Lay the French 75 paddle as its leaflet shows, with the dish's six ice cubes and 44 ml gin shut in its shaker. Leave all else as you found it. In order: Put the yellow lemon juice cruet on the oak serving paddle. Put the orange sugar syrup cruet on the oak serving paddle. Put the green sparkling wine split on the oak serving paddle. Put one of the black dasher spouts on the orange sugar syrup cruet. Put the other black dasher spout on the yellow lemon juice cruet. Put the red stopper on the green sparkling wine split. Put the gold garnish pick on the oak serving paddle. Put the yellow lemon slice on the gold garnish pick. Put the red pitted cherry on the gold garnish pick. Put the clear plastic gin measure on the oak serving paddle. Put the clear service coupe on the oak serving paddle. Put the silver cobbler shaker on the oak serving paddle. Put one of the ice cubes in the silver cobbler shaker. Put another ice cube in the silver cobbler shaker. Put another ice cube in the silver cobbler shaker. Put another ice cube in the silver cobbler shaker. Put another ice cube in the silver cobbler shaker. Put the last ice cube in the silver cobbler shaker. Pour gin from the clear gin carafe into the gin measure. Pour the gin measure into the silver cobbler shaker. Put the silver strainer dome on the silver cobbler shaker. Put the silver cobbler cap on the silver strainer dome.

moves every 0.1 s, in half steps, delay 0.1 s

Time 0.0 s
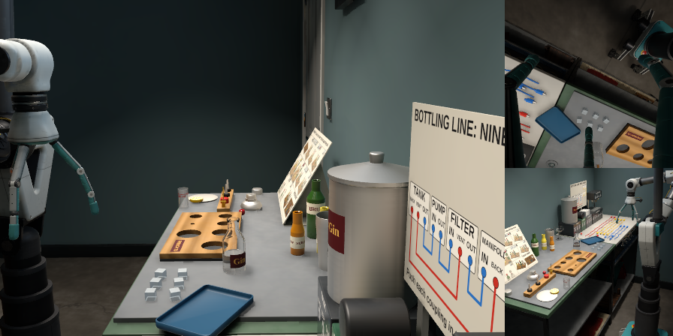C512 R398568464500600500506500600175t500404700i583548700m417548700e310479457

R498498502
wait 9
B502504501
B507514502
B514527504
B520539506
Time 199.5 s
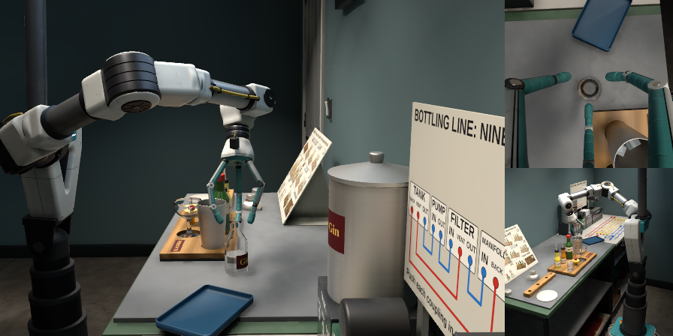C512 R489591518497590456417522551062t500462699i532518699m468518699e442507478

R498550504
R498552502
R498550502
R496546502e508518502
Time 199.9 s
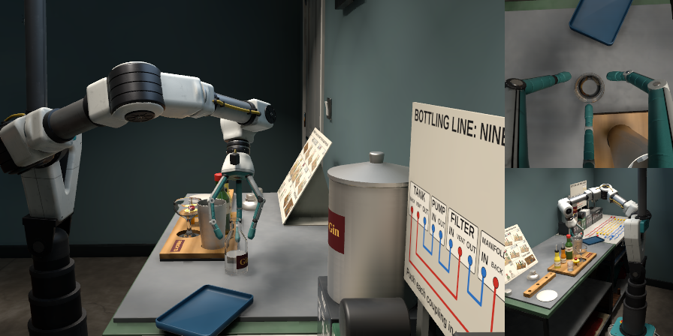C512 R489601518497590456417522551068t500459700i535520700m465520700e444511479

R498530502e506514502
Re502506500
hold
R498498502t500503500i497498500m503498500
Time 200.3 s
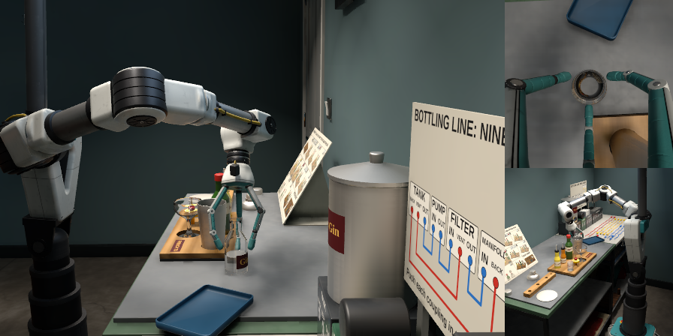C512 R489605518497590456417522551068t500459700i535520700m465520700e444512479

Rt500509500i492495500m507496500
Rt500502500i498499500m501499500
Rt500509498i489493497m511493497
Rt500518495i477486493m524486493
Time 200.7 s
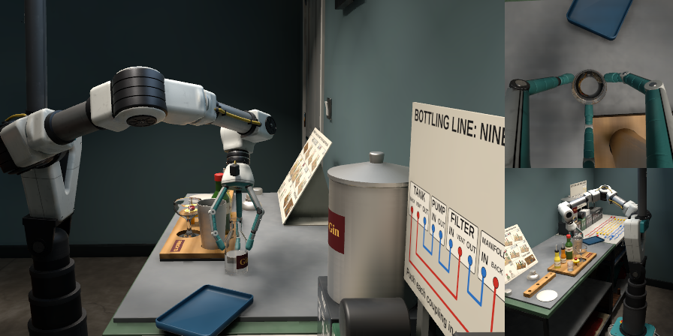C512 R489605518497590457417522551057t500466699i530517700m469518699e444512479

Rt500529491i464479486m537479486
Rt500529491i463478486m537479486
hold
hold
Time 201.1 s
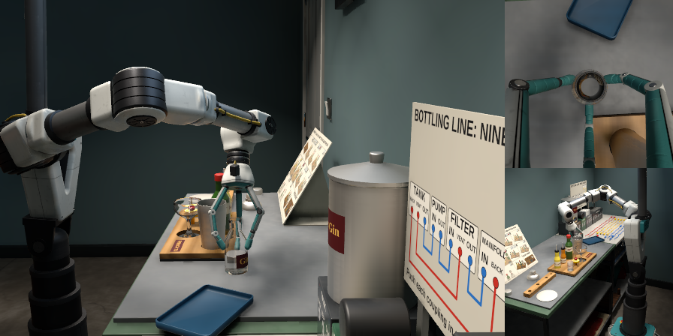C512 R489605518497590457417522551051t500469698i527518699m472517698e444512479

Ri464476485m536478486
R498492502
R498464502
R498432502
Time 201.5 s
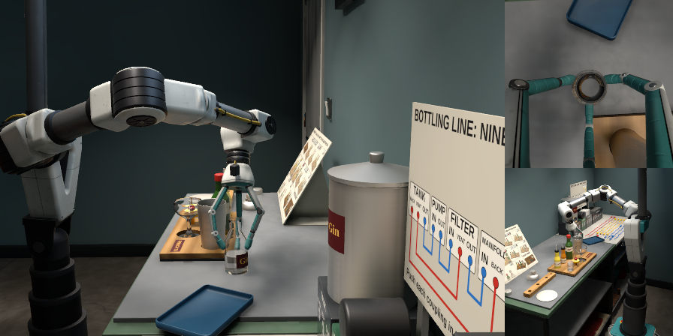C512 R489604518497590457417522551051t500469698i527517699m472517698e444512479

R498400504
R496384504
R498378504
R498378504
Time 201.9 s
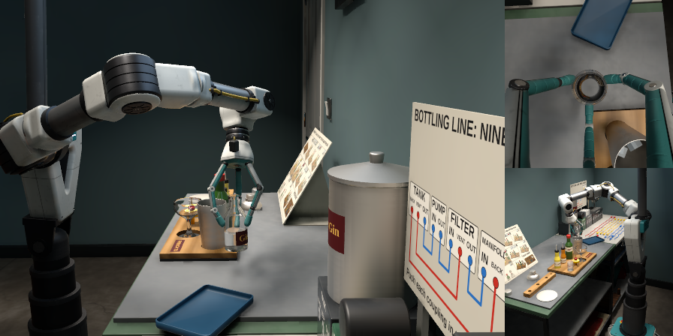C512 R489585518497590457417522551051t500469698i527517699m472517698e440504478

R498378504e472436514
R496378506i465475485e468426522
R488380516e468428526
R478394532500500498500e468430534
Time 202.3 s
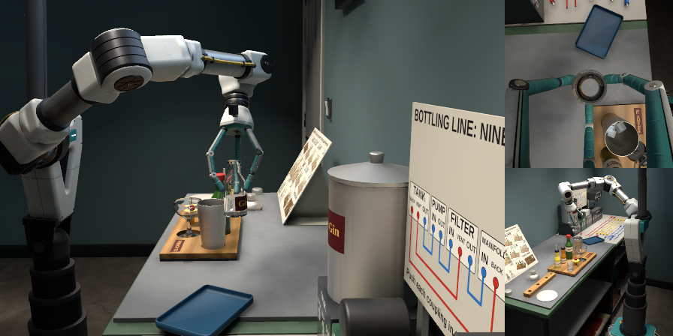C512 R488564519497590457417522551051t500469698i528517699m472517698e435492481

R462430560504500498500e476446534
R445468588506500498500e490464536
R433500604508502498500e504484534
R433516610508502496500e510492536
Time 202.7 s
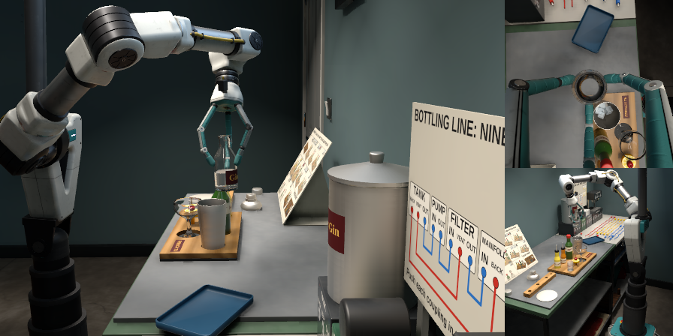C512 R480556532499591460417521551051t500469698i528517699m473517698e432484488

R431522610508502496500e512496540
R431522610508502496500e514496544
R431522608510502498500e512496546
R429522608510500498500
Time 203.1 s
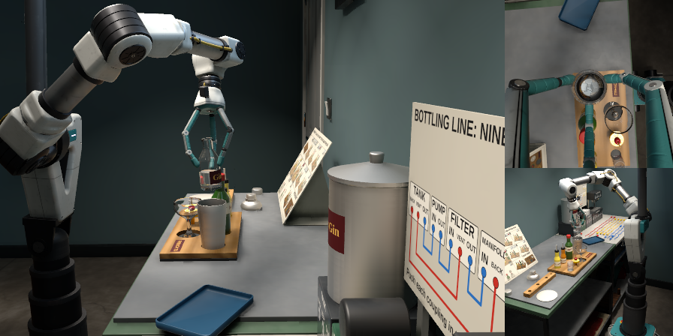C512 R469561552501593464418521553051t500469698i528517699m473517698e434482497

R429522608510500498500
R433522610510502496500
R439520614510502496500
R447520618510502498500
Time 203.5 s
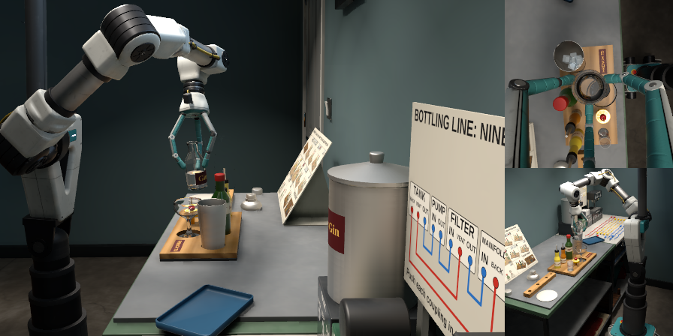C512 R457565572503595469419520555051t500469698i528517699m473517698e436481509

R463516622510500498500i465474485
R477514626510500496500
R493510626510502496500
R505510628510502496500
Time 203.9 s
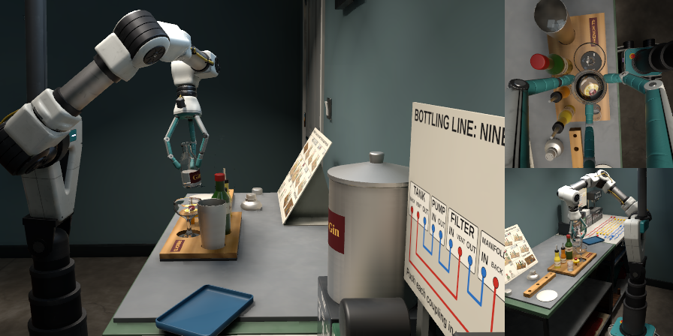C512 R453568594504597475419518556051t500469698i528516699m473517698e438483526

R513508626510502496500
R515508624510500496500
R513514614510500496500m534478487
R511526598508500496500
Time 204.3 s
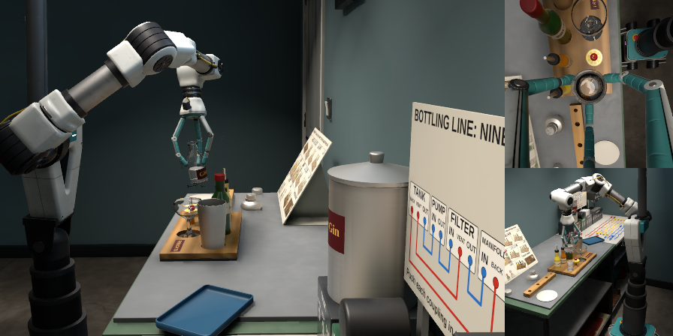C512 R456571616505598480420516558051t500468698i529516699m473517698e438488543

R508544566508500496500
R504558534510500494500
R504554514520500488500
R502542506530500484500
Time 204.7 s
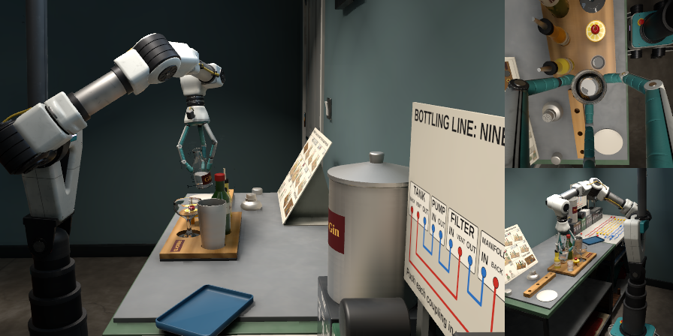C512 R458580626509599486421516559051t500468698i529516699m473517698e440492548

R502526506538500482500
R500520506540500482500
R502522506540500482500
R500526506540500480500
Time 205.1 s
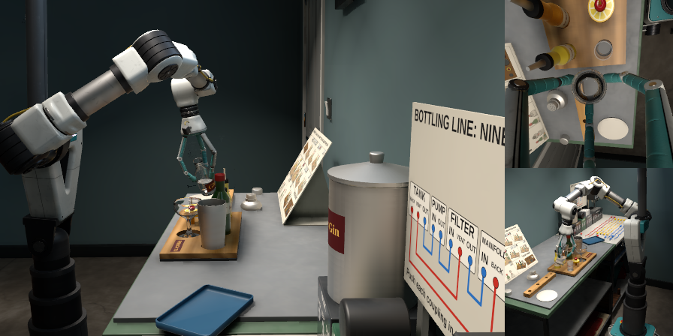C512 R459585628520598509422510562051t500468698i529516699m473517698e442490536

R500530506540500480500
R498532506540500480500t500527493i463476485m533477487
R498532504538500482500
R498530502538500482500e500496466
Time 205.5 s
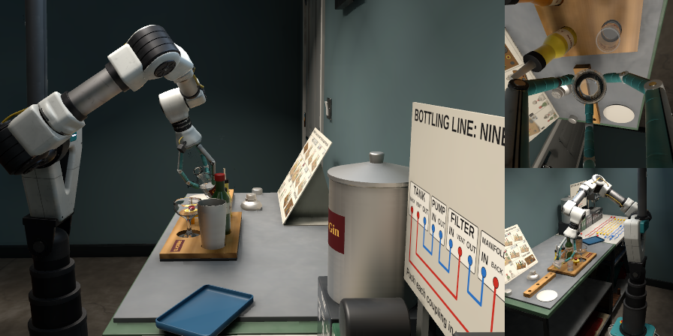C512 R461591631532589532423504564051t500468698i529516699m473516699e442489527

R498528500538500482500
R494530500538498482500e516522468
R492528502536498484500e552586442
R494524502534498484500e578656418
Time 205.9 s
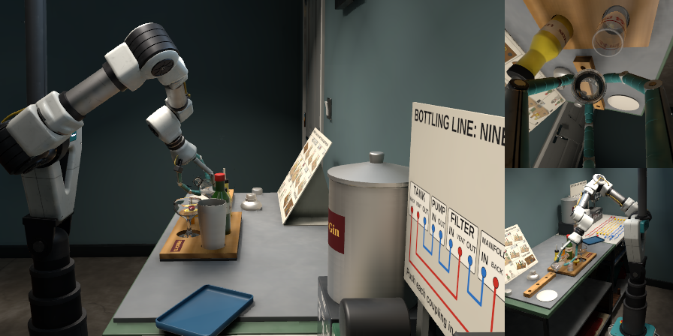C512 R460596632540575552423497563051t500468698i529515699m473516699e445493521

R500514502526500488500e564646430
R502504500514502492500e532586462
hold
hold
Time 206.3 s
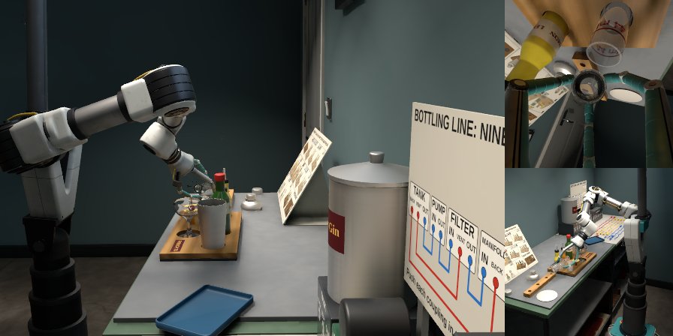C512 R461597632544567560423494563051t500468698i529515699m473516698e453511512

R500498504
hold
hold
Rt501528492m532477487
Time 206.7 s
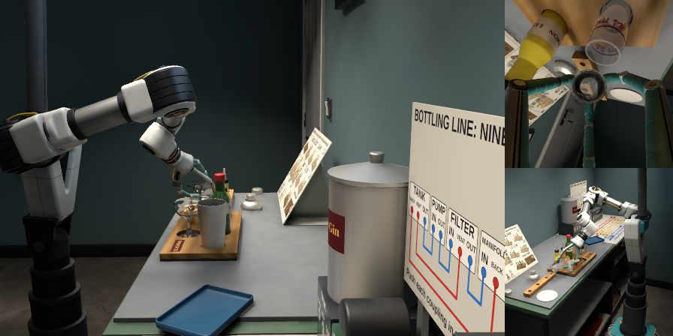C512 R461597632544567560423494563051t500468698i529515699m473516698e453511512

hold
hold
hold
hold
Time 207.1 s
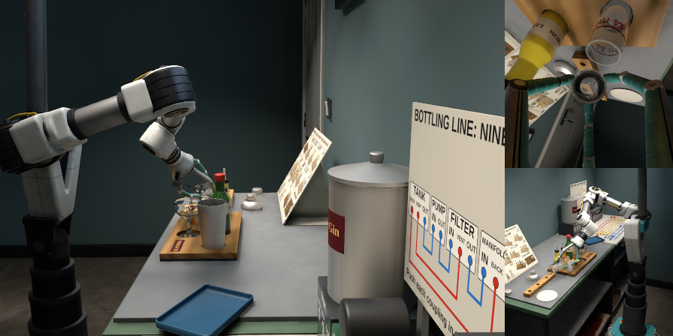C512 R461597632544567560423494563051t500468698i529515699m473516698e453511512

hold
hold
hold
R496500502508500496500
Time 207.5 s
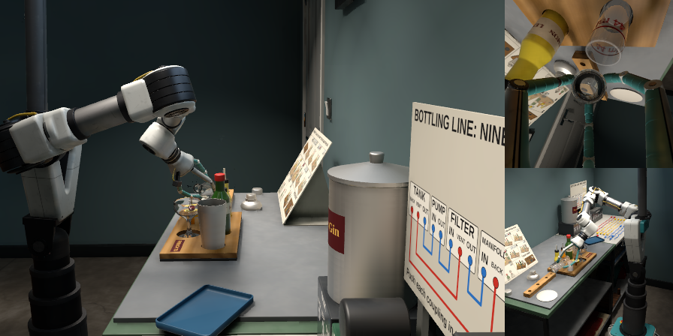C512 R461597632544567560423494563051t500468698i529515699m473516698e453511512

R496502502516500490500e520594462
R494504502522502488500e526636446
R498502500524502488500e518640444
R498498500522502488500e506612458
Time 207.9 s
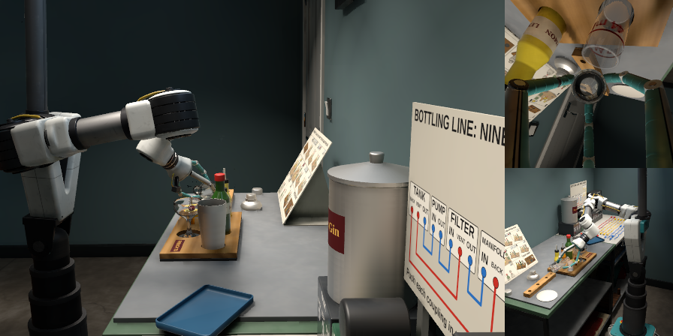C512 R461598633548557567423492563051t500468698i529515699m473516698e457530505

R496496500518500490500t501528492i463477484m531477487e498584466
R494494500516500492500
R496494500514500492500e494556472
R498494500
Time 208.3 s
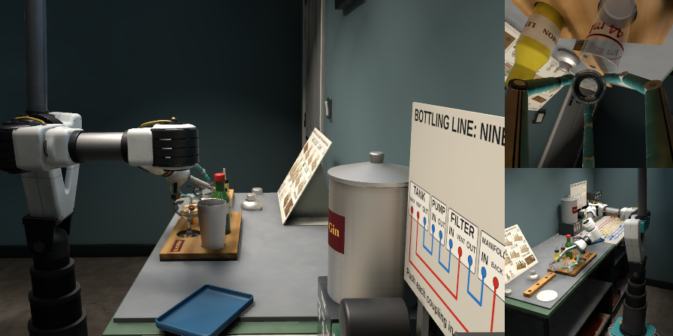C512 R461596633551547572422489562051t500467698i528516698m472515698e456542500

hold
Rt501528493i464476485m532479488
R496498502
hold
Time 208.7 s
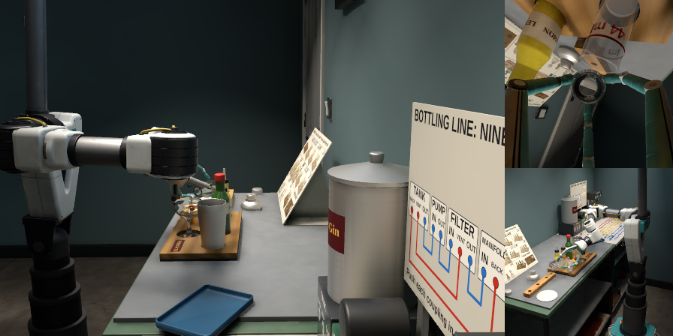C512 R461596633552546573422489562051t500467698i528515698m472515699e456545499

Rt501529492
hold
hold
hold
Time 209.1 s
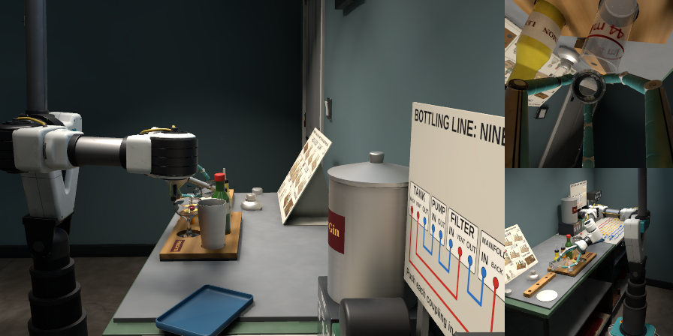C512 R461596633552546573422489562051t500467698i528515698m472515699e456545499

hold
hold
hold
Rt501529492i464475485m531480488
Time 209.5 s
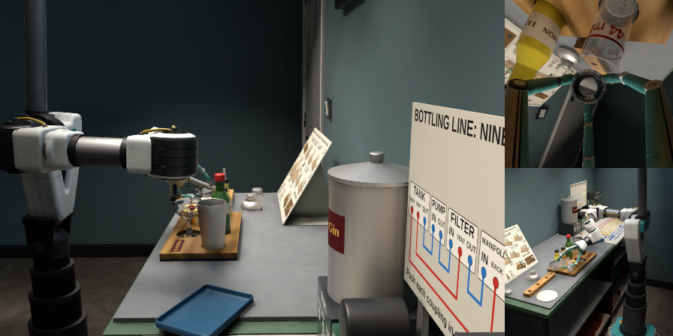C512 R461596633552546573422489562051t500467698i528515698m472515699e456545499

hold
hold
hold
hold
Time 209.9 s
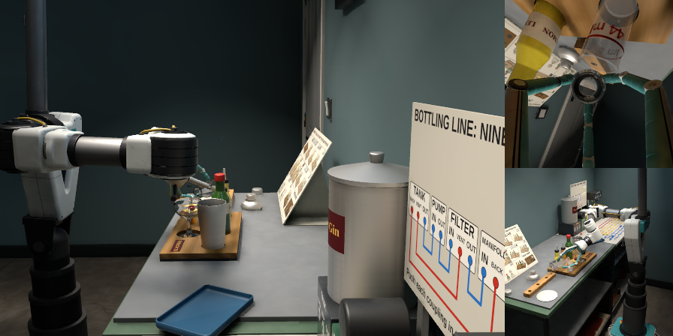C512 R461596633552546573422489562051t500467698i528515698m472515699e456545499

hold
hold
hold
hold
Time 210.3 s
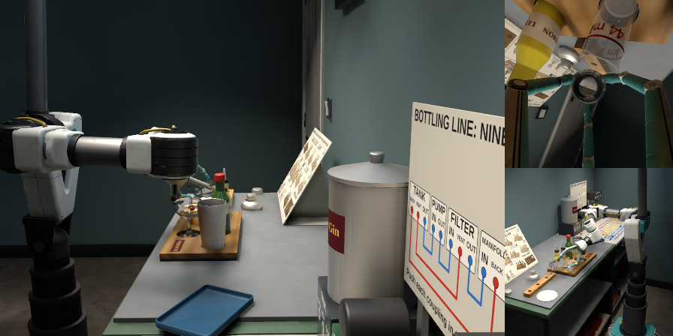C512 R461596633552546573422489562051t500467698i528515698m472515699e456545499

hold
hold
hold
hold
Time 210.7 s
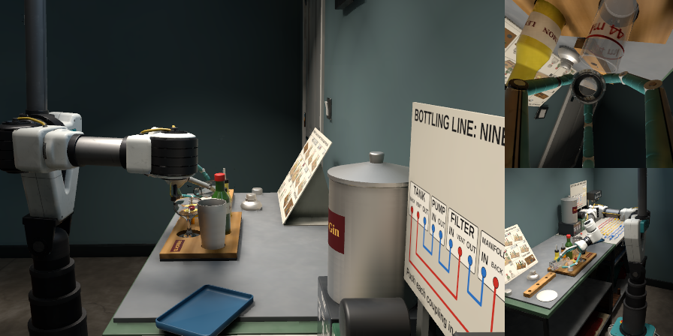C512 R461596633552546573422489562051t500467698i528515698m472515699e456545499

R496496502504500498500e498518486
R494494500e496530482
R494496500504500498500t501528492i464474484m530481488
hold
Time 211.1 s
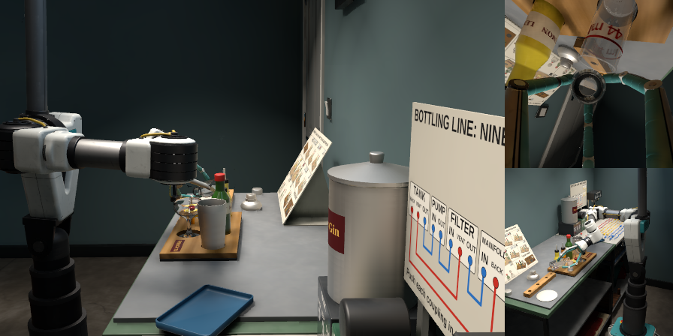C512 R461596632552544573422488562051t500467698i528515698m472515699e456548498

hold
hold
R498498500
hold
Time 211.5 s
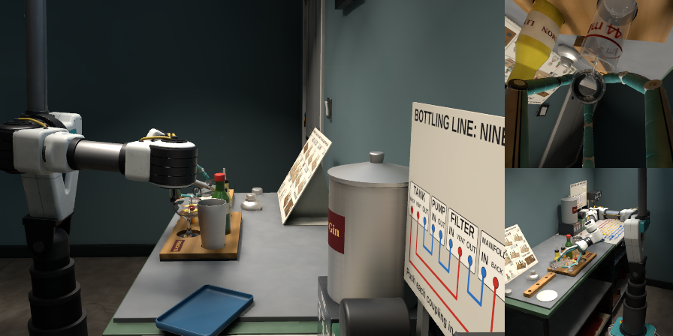C512 R461596632552543574422489562051t500467698i528515698m473515698e456549498

hold
hold
hold
hold
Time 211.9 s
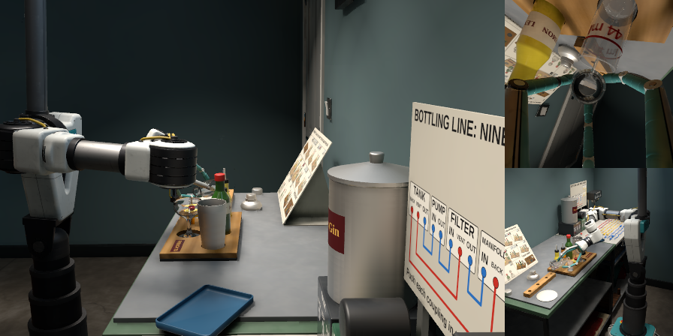C512 R461596632552543574422489562051t500467698i528515698m473515698e456549497

hold
R498496502502500498500e496516490
R498496500504500498500e494528484
hold
